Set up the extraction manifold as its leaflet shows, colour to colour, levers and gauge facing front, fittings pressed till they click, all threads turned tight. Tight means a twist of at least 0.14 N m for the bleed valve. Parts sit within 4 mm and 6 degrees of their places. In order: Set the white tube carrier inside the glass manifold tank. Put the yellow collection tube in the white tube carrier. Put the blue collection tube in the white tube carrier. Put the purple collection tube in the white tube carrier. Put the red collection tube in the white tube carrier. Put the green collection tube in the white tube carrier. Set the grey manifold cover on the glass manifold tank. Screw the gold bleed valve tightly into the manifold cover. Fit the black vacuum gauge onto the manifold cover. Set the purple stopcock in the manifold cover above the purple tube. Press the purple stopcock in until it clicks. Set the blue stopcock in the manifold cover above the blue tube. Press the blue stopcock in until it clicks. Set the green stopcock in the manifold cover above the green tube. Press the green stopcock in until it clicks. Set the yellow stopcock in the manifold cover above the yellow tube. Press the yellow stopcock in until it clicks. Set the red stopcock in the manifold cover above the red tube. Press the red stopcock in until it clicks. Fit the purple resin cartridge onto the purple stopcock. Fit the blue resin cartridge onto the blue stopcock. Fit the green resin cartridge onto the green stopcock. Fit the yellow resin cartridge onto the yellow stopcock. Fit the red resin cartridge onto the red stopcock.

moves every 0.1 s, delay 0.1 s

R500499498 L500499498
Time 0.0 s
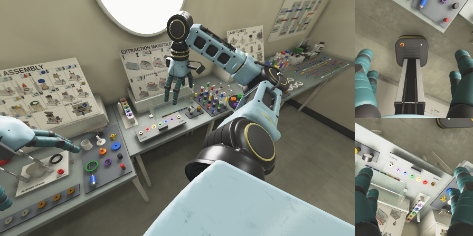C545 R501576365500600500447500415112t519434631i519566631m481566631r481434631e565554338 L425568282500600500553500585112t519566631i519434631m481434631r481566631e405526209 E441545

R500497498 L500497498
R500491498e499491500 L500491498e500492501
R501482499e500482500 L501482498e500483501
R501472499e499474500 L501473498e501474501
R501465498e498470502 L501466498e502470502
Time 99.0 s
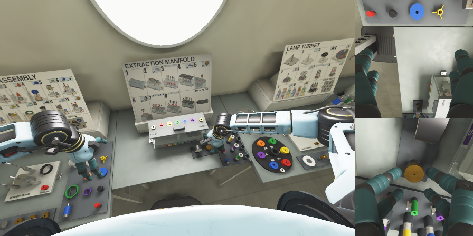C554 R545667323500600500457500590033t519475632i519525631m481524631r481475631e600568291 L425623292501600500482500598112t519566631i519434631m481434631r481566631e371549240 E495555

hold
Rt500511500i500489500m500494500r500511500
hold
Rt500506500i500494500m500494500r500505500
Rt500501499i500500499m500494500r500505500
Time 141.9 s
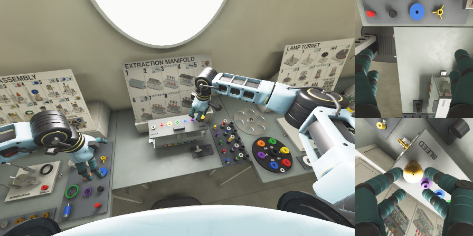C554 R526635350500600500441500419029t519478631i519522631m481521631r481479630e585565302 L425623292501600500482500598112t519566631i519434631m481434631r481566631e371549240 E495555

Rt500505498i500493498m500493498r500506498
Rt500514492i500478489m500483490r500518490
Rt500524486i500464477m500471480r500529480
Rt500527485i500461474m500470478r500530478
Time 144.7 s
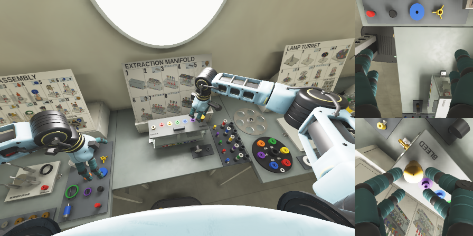C554 R526635350500600500441500419031t519477631i519524631m481523631r481478631e584565302 L425623292501600500482500598112t519566631i519434631m481434631r481566631e371549240 E495555

Rt500511501i500488500m500489501r500511501
hold
Rt500511500i500488500m500489500r500511500
Rt500506496i500490495m500492495r500509495
Rt500516490i500473485m500479487r500521486
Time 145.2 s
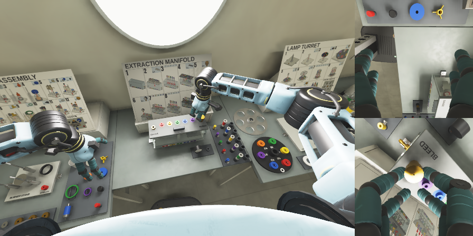C554 R526635350500600500441500419020t519483633i519518633m481512631r481488631e584565302 L425623292501600500482500598112t519566631i519434631m481434631r481566631e371549240 E495555

Rt500526484i500461473m500469477r500531476
R501499499501503500500r500526480
R502499500501510500500t500528486i500460474m500473481r500526481
R502499501500516500500
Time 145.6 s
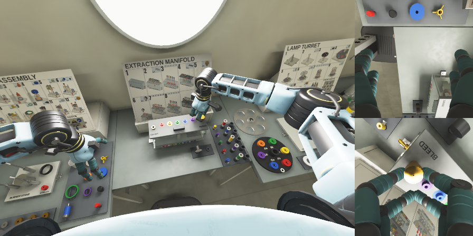C554 R526635350500600500439500420017t519483630i519516631m481505626r481496626e584566302 L425623292501600500482500598112t519566631i519434631m481434631r481566631e371549240 E495555

R503499501500520500500
R503499501500522500500
R503499501500523500500
R503499501500521500500
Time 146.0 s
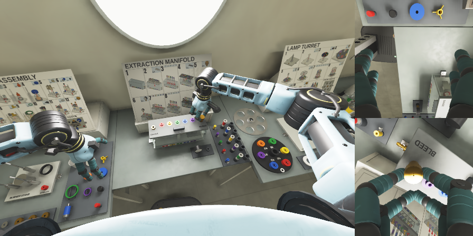C554 R526635350500600500427500432017t518483630i519516631m481505626r481496626e585566302 L425623292501600500482500598112t519566631i519434631m481434631r481566631e371549240 E495555

R500499498500494500500
hold
hold
hold
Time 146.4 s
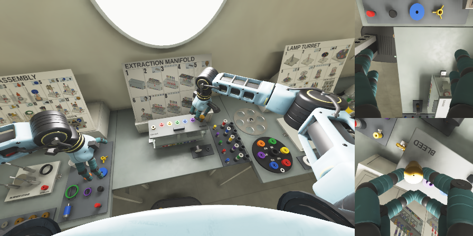C554 R527635350500600500425500434017t518483630i519517631m481505626r481496626e585566302 L425623292501600500482500598112t519566631i519434631m481434631r481566631e371549240 E495555

hold
R501499498500498500500t500515495i500477490m500485492r500514492
R500499498500495500500t499500500i500499500m500501500r500501500
R499499497500487500500t500498500i500502500m500502500r500498500
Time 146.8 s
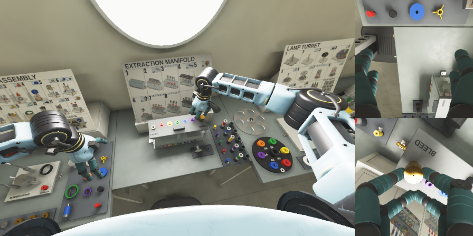C554 R526635350500600500427500432018t518483630i519517631m481506627r481495626e585566302 L425623292501600500482500598112t519566631i519434631m481434631r481566631e371549240 E495555

R499499496501481500500t500496500i500504500m500504500r500496500
R499499497501483500500t500496500i500504500m500503500r500496500
R500499498500489500500
R500499499500495500500t500499500m500507502r500492502
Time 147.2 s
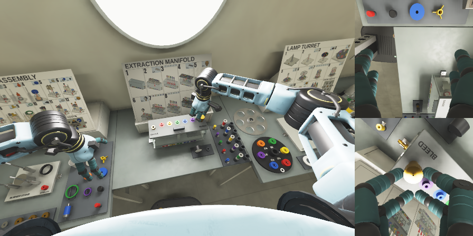C554 R526635350500600500439500420027t518478630i519521631m481510627r481491627e585566302 L425623292501600500482500598112t519566631i519434631m481434631r481566631e371549240 E495555

Ri500502500m500509503r500490503
Rm500510503r500489503
Rt500499500m500508502r500492502
Rt500504501i500493500m500497502r500502502
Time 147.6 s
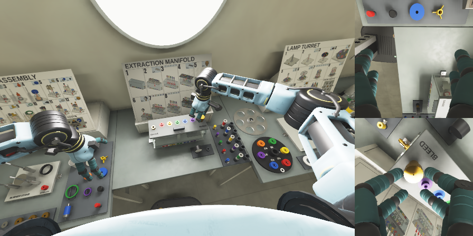C554 R526635350500600500442500419029t518478630i519523631m481518630r481481630e585566302 L425623292501600500482500598112t519566631i519434631m481434631r481566631e371549240 E495555

Rt500511500i500487499m500491501r500509501
R501500499i500488500r500510501
Rt501500500i500500499m500495500r500504500
Rt501503499i500496499
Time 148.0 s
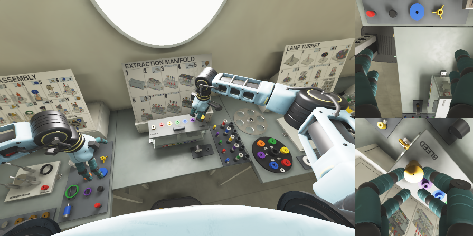C554 R526635350500600500442500419020t518482632i519518633m481512631r481488631e585566302 L425623292501600500482500598112t519566631i519434631m481434631r481566631e371549240 E495555

Rt500514495i500479491m500485493r500515493
Rt500524489i500465481m500471482r500529482
Rt500530483i500457470m500465473r500535473
R501500498500501500500i500457471m500469476r500530477
R501499499500507500500r500530477
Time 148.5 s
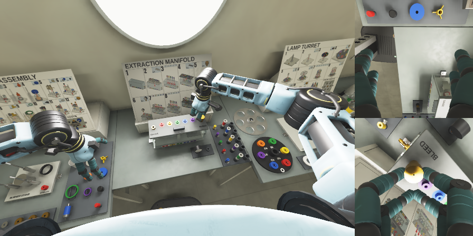C554 R526635350500600500442500419018t519483631i519517632m481505628r481495628e585566302 L425623292501600500482500598112t519566631i519434631m481434631r481566631e371549240 E495555

R502499500500513500500
R503499500500519500500
R503499501500521500500
R503499501500522500500
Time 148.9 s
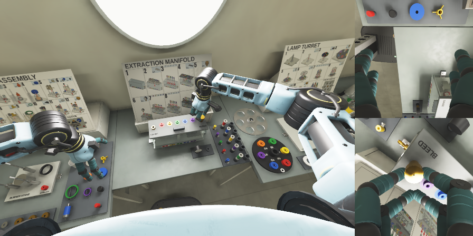C554 R526635350500600500433500425017t518484631i519517631m481505628r481495628e585566302 L425623292501600500482500598112t519566631i519434631m481434631r481566631e371549240 E495555

R503499501501522500500
R500499499500499500500
hold
hold
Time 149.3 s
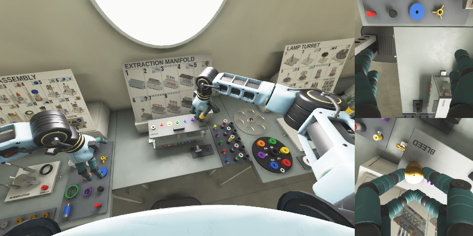C554 R527635351500600500421500439017t517484630i519517632m481505628r481495628e585566301 L425623292501600500482500598112t519566631i519434631m481434631r481566631e371549240 E495555

R500499498
hold
Rt501524488i500462477m500473481r500526482
R500499498501499500500t500511496i500482493m500488494r500512494
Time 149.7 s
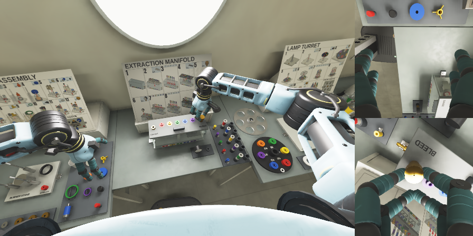C554 R527635350500600499426500432017t518484630i519517632m481505628r481495628e584566302 L425623292501600500482500598112t519566631i519434631m481434631r481566631e371549240 E495555

R500499497501496500500t500499500i500501500m500501500r500499500
R499499497501489500500t500497500i500503500m500503500r500497500
R499499496500482500500t500496500i500505500m500504500r500496500
R499500496500483500500t501493500i500507499m500512501r500488501
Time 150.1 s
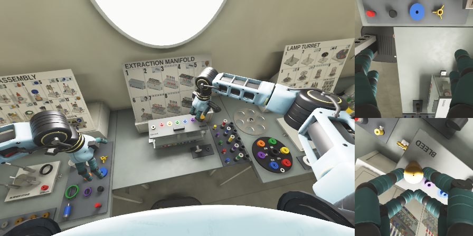C554 R526635350500600500429500429022t518481631i519519632m481507629r481493628e585566302 L425623292501600500482500598112t519566631i519434631m481434631r481566631e371549240 E495555

Rt501493500i500504499m500513502r500487502
Rt501498500m500512502r500488502
R501499499500498500500t500501500
Rm500505501r500496501
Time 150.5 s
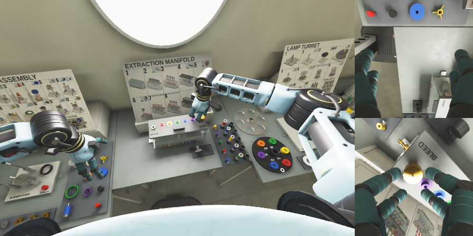C554 R526635349500600500440500420033t519475631i519524631m481520630r481480630e585566302 L425623292501600500482500598112t519566631i519434631m481434631r481566631e371549240 E495555

hold
Rt500503500i500497500m500497500r500502500
Rt500512500i500489500m500489500r500511500
Ri500489500m500489500
Rt500508500i500489500m500493500r500510500
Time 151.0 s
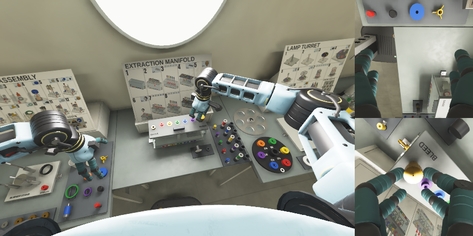C554 R526635349500600500441500419021t518482631i519519631m481517631r481483631e585566302 L425623292501600500482500598112t519566631i519434631m481434631r481566631e371549240 E495555

R500500499t500507496i500488495m500491495r500509496
Rt500518490i500472485m500477486r500521487
Rt500527483i500461472m500467475r500531476
R501500500500505500500t500527485i500462474m500473480r500526480
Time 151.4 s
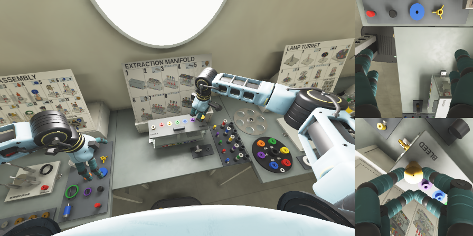C554 R526635349500600500441500419018t518483630i519517631m481505626r481495627e585566302 L425623292501600500482500598112t519566631i519434631m481434631r481566631e371549240 E495555

R502499500500512500500t500528485i500461474m500473481r500526481
R502499501501518500500t500528486
R503499501501521500500
R503499501501522500500
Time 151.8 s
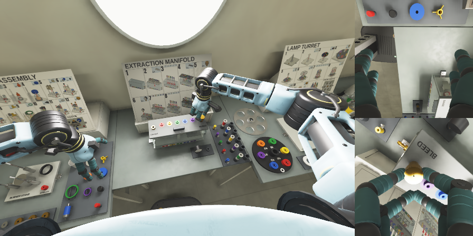C554 R526635350500600500431500427017t518483630i519517631m481505626r481495626e585566302 L425623292501600500482500598112t519566631i519434631m481434631r481566631e371549240 E495555

R503499501500522500500
R503499501500520500500
R500499498500495500500
hold
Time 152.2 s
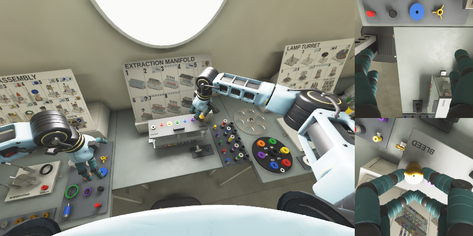C554 R527635350500600500418500443017t517483630i519517631m481505626r481495626e585567301 L425623292501600500482500598112t519566631i519434631m481434631r481566631e371549240 E495555

hold
hold
hold
Rt501516494i500476488m500484491r500516491 L510501499500507500500t500489500i500511500m500510500r500489500
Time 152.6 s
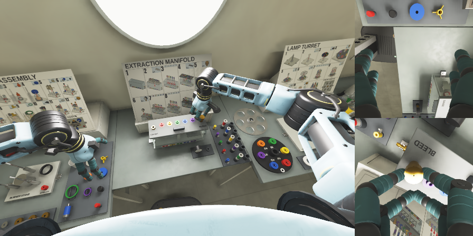C554 R527635350500600500425500434017t518483630i519517631m481505626r481495626e585567301 L425623292501600500482500598112t519566631i519434631m481434631r481566631e371549240 E495555

R501497499t500502499i500498499m500498499r500502499 L519503501500515500500t500488500i500512500m500512500r500488500
R501489499t500498500i500502500m500502500r500498500 L532506503500527500500t500490499i500511500m500511500r500489500
R502480498500499500500t500496500i500504500m500504500r500496500 L541508504500535500500t500491499i500510499m500510499r500489499
R507473496500492500500t500495500i500505500m500509501r500491501 L547509504501540500500t500489500i500511500m500511500r500489500
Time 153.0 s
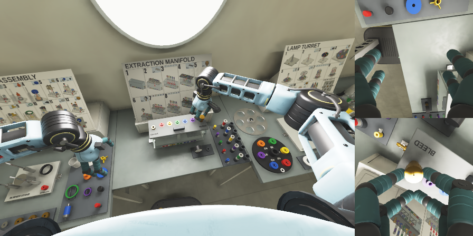C554 R527633350500600500425500434022t518481630i519519631m481507627r481493627e585566301 L431624292500600500500500600091t519554631i519446631m481446632r481554631e372548246 E495555

R514474493500484500500t501494500m500512503r500488503 L550509504501542500500t500488500i500511500m500511500r500489500e525492561
R523481490500473500500t501498500m500512503r500488503 L550510505500543500500t500488500i500512500m500512500r500488500e528492560
R530491487500465500500t501500501m500509503r500491503 L550510505500544500500t500489500i500511500m500511500r500488500e533494558
R535503485499459500500m500506502 L549511506500544499500t500488500i500511500m500511500r500488500e536497553
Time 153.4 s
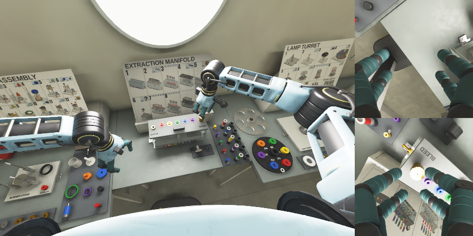C554 R530627349500600501434501425031t518476630i519523631m481517629r481483629e589563300 L443627294500600500538500593068t519541631i519457631m481457631r481543631e379545264 E495555

R537514483499457500500r500497501 L548510506500544499500t500488500i500512500m500512500r500488500
R538526482499456500500 L547511507500544499500t500489500i500512500m500512500r500488500
R538537482500457500500 L546511507501544499500t500494500i500507500m500507500r500495500
R534550484500462500500m500501500r500499500 L546511508501544499500t500496500i500506500m500506500r500494500
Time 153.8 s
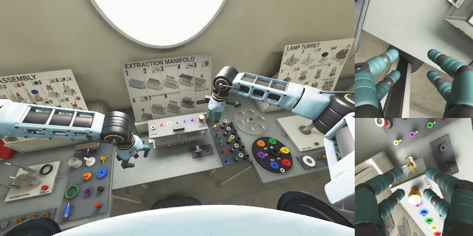C554 R542631343500600500479500402030t519477631i519524631m481523631r481478631e598562294 L460631297500600500580500560037t519525631i519472631m481472632r481528631e390545280 E495555

R529558486500468500500 L545511509501544499500t500496499i500505499m500505499r500495499
R521560490500477499500 L545510510501543499500t500491497i500513496m500513496r500486496
R513556493500485499500 L544511511500543500500t500501500i500502500m500502500r500498500
R506543496 L544511512500543500500t500503501e545505523
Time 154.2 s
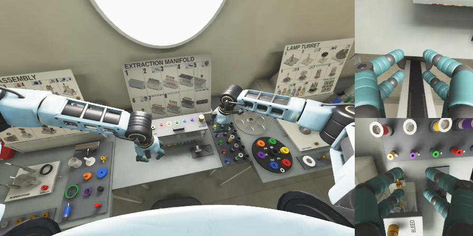C554 R551649340500600500513500401030t519477631i519524631m481523631r481477631e602567289 L474634300500600500599500517022t519518630i519481630m481480630r481519630e403547291 E495555

R503530497 L543511512501544499500
R501516498 L544511513501544499500
R500507498 L544511514501544499500
L544512515501543499500i500499500m500499500r500501500
